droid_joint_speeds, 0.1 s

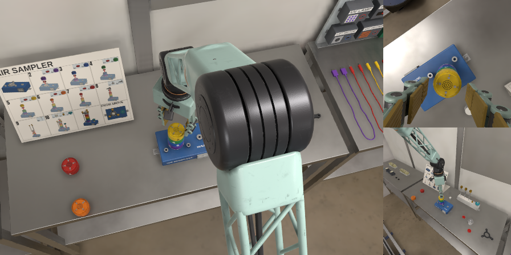R joints -1 41 102 0 36 43, 811 10 1065, 1 0 -100, 67 75 0, 69. Torso joints 265. Base. Camera 318 148 2151, 39 -15 -91, -25 -97 5

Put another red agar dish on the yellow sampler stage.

[0.16, -0.03, -0.07, 0.03, 0.12, -0.49, 0.70, 0.000, 0.000, 0.000, 0.00]
